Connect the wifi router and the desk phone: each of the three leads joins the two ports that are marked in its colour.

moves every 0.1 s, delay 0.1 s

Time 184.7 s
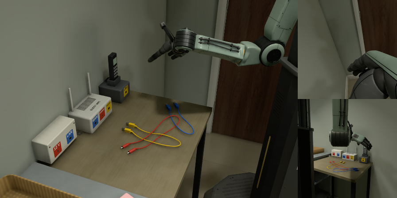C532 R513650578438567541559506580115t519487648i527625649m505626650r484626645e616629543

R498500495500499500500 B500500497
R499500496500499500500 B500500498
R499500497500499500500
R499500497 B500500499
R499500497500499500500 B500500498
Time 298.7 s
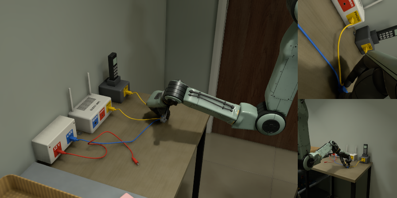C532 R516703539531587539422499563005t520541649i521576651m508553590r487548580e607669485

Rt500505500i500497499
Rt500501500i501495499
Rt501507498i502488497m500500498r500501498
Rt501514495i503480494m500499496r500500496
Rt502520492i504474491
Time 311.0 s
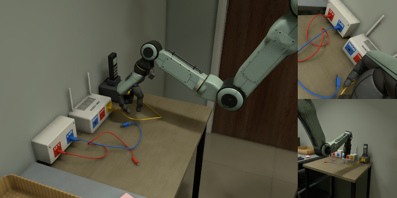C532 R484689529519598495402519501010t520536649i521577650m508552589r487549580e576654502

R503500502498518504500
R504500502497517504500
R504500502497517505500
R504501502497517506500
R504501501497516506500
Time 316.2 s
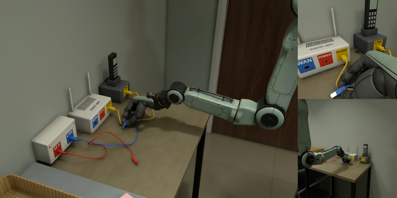C532 R478704527444578473456500590000t517549647i536564650m508552583r487549574e607664487

R501501500t506517494r500501497
R501499500i496477490m501500496r500501497
R501496500
R501491500m500501497r500501497
R500487500t508514496i503482494
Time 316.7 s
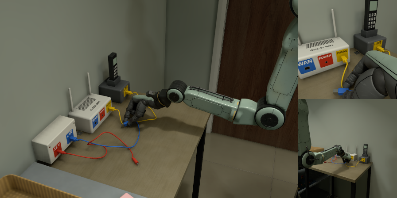C532 R479702527445579473456500590000t513546648i521569651m509553578r487550570e607664487

R500485500t507509497i502488496m500501498r500501498
R500488500r500501499
Rt507512497
Ri502489497
hold
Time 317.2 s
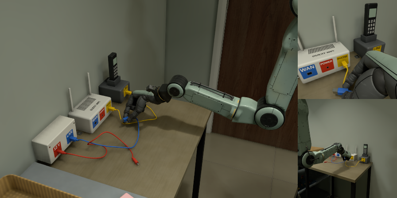C532 R479697527445579473456500590000t514544648i522568651m508554576r487551567e607664487

hold
R499495499497501500500
R498490498495503499500
R498491499492505498500
R498495499489506497500t504512497i501487496
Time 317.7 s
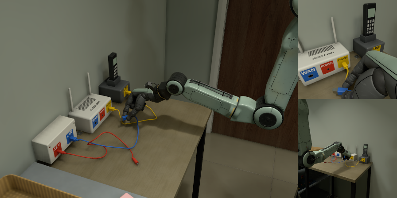C532 R478694526445578471459505591000t514545648i522570652m508554575r487551567e606664487

R497496499486507497500
R498497498484508496500
R498497498484508496500
R497497498484508496500t505513496i502487496
R496498498484508496500t505512496i502488496
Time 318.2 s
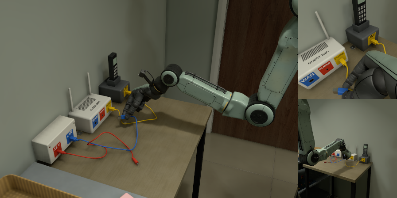C532 R477692525444571458473533591000t513545649i521569651m508554575r487551567e600663490

R497499497484508496500t505513496i503487496
R497499497484508496500t504512497i502488496
R497499497484508496500
R496499497484508496500
R496500496484508496500
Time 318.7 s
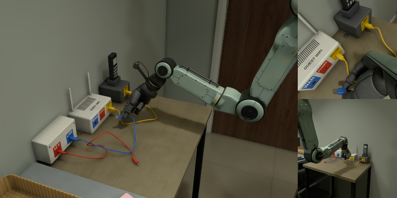C532 R475691523441561447489558580000t513545648i522569651m508554575r487551567e592661494

R496500496484508496500
R496500496484509496500
R496500496484508497500
R496501496484508497500
R496502496484508496500
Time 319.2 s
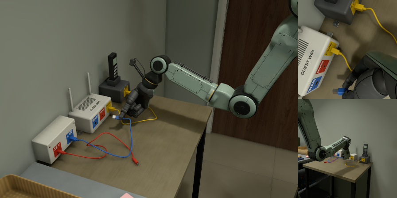C532 R472691520435546440506582556000t513545648i522569651m508554575r487551567e587659498

R495501497484508496500
R496502496484508496500
R496503496485508496500
R495502496485508496500t505512496
R495502496484508496500
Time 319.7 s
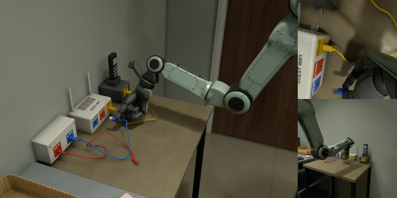C532 R470691518428533439520594527000t513545648i522569651m508554575r487551567e583657501

R496503496484509497500
R496503497484509497500
R496503497485508497500
R495503497486507497500
R492506496488506497500
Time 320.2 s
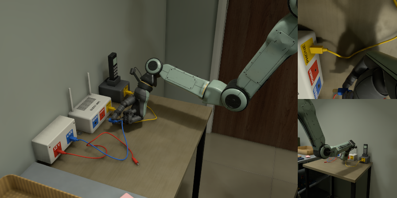C532 R467692516420520444528596494000t513545648i522569651m508554575r487551567e581656504

R490508496491504498500
R489509498495502499500
R490509501
R494506501
hold
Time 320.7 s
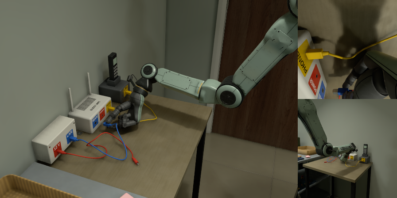C532 R461697515417515446529594481000t513545648i522569651m508554575r487551567e577654506

R500500500
hold
R499500500500500499500
R495500502497502497500
R492499503494503495500
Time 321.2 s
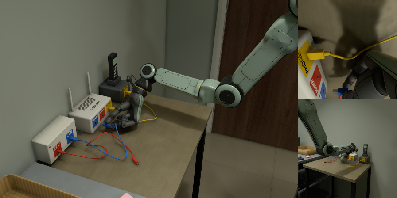C532 R461697515417516446530593481000t513545648i522569651m508554575r487551567e576653506

R491499504495502496500
R491500504
R493500503
R495499502
R497500501
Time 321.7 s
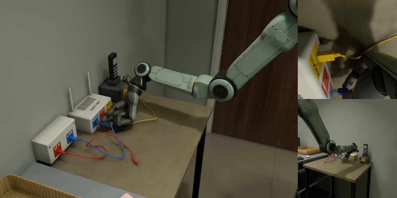C532 R456697517417516447534591475000t513545648i522569651m508554575r487551567e570650509

R497500501
R497500501
R497500501
R496500501501500500500t505514496i502486495
R496501502t506515496i503484495
